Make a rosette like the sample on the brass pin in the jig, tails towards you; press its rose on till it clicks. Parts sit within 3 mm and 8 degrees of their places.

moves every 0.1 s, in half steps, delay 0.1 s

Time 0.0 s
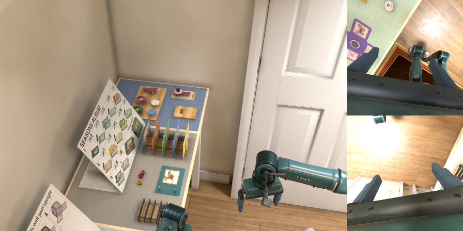C543 R559798452500600501401500483110e631757431 L491824425500600499598500518110e462766355

hold
R500496500 L500496500
R500484500e500484500 L500484500e500484500
R500468500e500466500 L500468500e500466500
R500454500e500456500 L500454500e500456500
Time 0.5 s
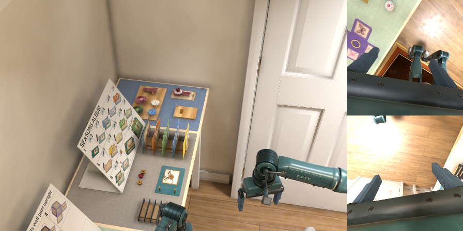C543 R559795452500600501402500483110e631756431 L491821425500600499598500518110e462765355

R500446500e498454497 L500446500e502454499
R500452500e499456498 L500450500e502456499
R500456500e500458500 L500456500e500458500
R500458500e500458500 L500460500e500458500
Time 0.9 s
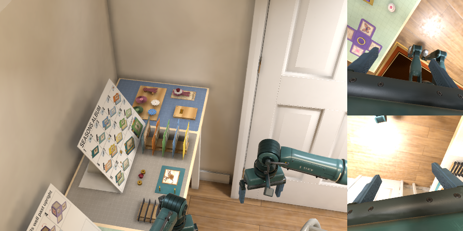C543 R559784452500600501402500483110e631746431 L491810425500600499598500518110e463755355

R500460500e500458500 L500460500e500458500
R500460500e500460500 L500460500e500458500
R500462500e501460502 L500462500e500460500
R500472500e502462503 L500472500e498464501
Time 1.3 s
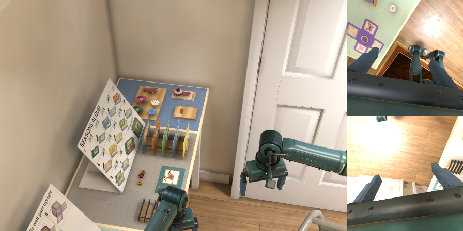C543 R559775452500600501402500483110e630737431 L491801425500600499598500518110e463746355

R500488500e502476503 L500486500e497478502
L500498500
hold
R500498500
